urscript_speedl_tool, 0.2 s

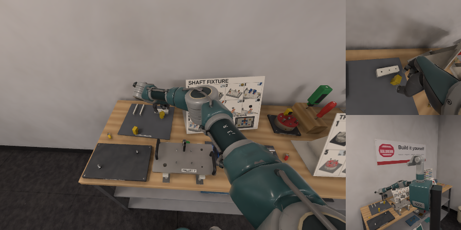R -68 590 588, 0 100 1, 78 0 63, 25, tips 15 19 124, 15 74 126, 6 44 75, -10 40 66, -21 39 60. Base. Head -20 47. Camera 666, 0 73 68, 100 0 0

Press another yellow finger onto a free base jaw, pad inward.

speedl(in_tool([0.000, -0.003, 0.041, 0.01, 0.00, 0.04]), a=5)
rq_move(189)
set_thumb([0.000, 0.000, 0.000])
set_index([0.000, 0.000, 0.000])
set_middle([0.000, 0.000, 0.000])
set_ring([0.000, 0.000, 0.000])
set_little([0.000, 0.000, 0.000])
set_base([0.000, 0.000, 0.00])
set_head([0.00, 0.00])
